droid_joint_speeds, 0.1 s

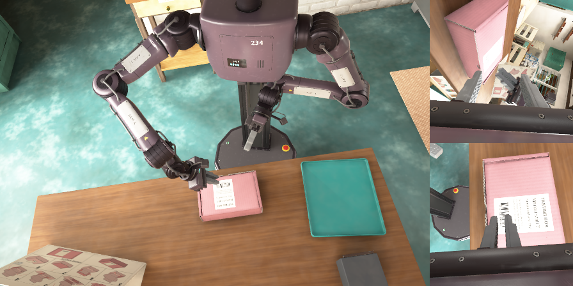R joints 77 48 -95 96 -58 19 33, 454 -92 124, -15 55 -82, 96 27 0, 10. L joints 7 36 -98 131 79 -24 -81, 326 16 163, 88 -30 -36, 41 11 91, 60. Torso joints 845. Base. Camera 854 112 1207, -45 -19 -88, -16 98 -12

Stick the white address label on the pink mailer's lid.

[0.22, 0.43, 0.04, -0.06, -0.32, 0.34, -0.42, 0.54, 0.01, 0.01, 0.01, 0.00, -0.01, -0.01, 0.02, 0.45, 0.000, 0.000, 0.000, 0.00]
